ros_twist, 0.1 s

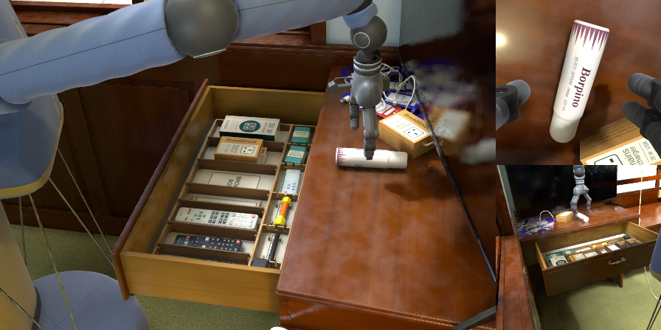R 923 -171 936, 2 -1 -100, 8 100 0, 94, tips 0 -59 177, 15 57 178, -15 57 178. Base. Camera 589 -1397 1823, 4 79 -61, 99 -9 -7

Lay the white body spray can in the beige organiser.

twist: {linear: {x: 0.000, y: 0.000, z: 0.000}, angular: {x: -0.03, y: -0.01, z: 0.73}}
gripper: {position: 0.140}
thumb: {thumb_x: 0.000, thumb_y: -0.091, thumb_z: 0.001}
index: {index_x: 0.000, index_y: 0.083, index_z: 0.002}
middle: {middle_x: 0.000, middle_y: 0.083, middle_z: 0.002}
cmd_vel: {linear: {x: 0.000, y: 0.000}, angular: {z: 0.00}}
